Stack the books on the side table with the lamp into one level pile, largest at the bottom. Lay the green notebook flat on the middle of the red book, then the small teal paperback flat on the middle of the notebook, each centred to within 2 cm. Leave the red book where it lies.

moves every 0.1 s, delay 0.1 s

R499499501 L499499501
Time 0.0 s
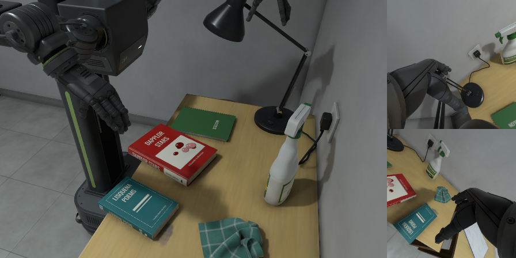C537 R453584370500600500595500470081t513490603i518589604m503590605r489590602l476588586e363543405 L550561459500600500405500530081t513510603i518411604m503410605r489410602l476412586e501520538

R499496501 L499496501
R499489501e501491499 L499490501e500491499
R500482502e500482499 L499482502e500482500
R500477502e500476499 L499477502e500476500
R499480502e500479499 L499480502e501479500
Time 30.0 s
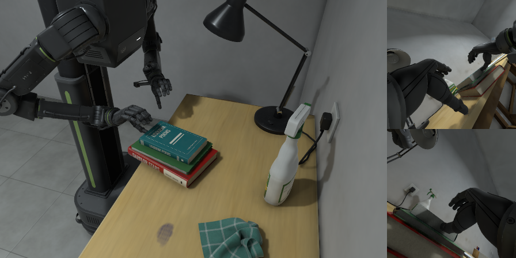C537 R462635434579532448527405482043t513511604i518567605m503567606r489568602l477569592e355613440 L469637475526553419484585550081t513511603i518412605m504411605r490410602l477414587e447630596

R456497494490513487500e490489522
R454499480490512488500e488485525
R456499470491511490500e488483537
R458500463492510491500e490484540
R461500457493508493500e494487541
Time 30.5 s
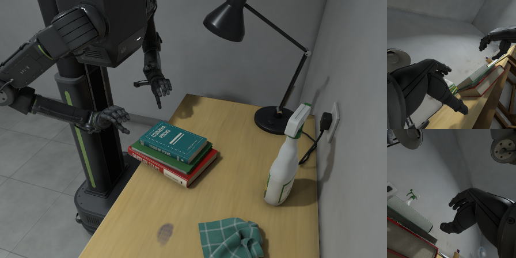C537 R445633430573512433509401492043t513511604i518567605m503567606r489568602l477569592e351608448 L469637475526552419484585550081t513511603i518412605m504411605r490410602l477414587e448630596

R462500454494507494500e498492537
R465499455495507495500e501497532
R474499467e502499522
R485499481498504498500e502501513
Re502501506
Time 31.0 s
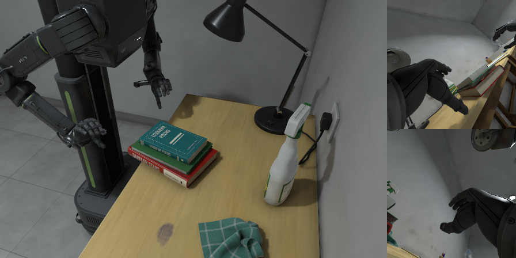C537 R430633414567500426500400500043t513511604i518567605m503567606r489568602l477569592e350605462 L469637475526553419484585550081t513511603i518412605m504411605r490410602l477414587e448630596

hold
hold
hold
hold
hold
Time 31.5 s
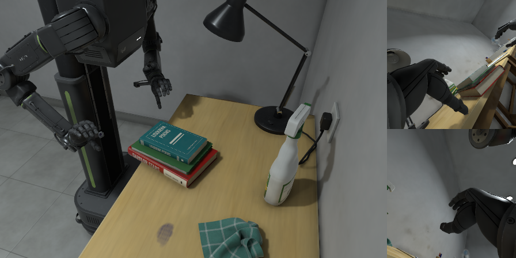C537 R429632412566499425499400501043t513511604i518567605m503567606r489568602l477569592e350605463 L469637475526552419484585550081t513511603i518412605m504411605r490410602l477414587e448630596

hold
hold
hold
hold
hold
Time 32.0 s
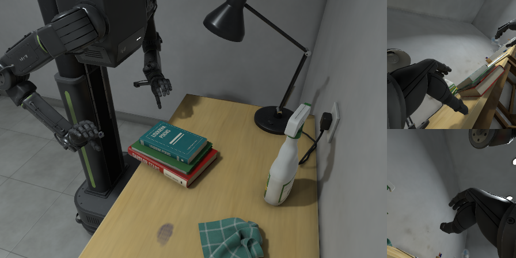C537 R429632412566499425499400501043t513511604i518567605m503567606r489568602l477569592e350605463 L469637475526552419484585550081t513511603i518412605m504411605r490410602l477414587e448630596

done
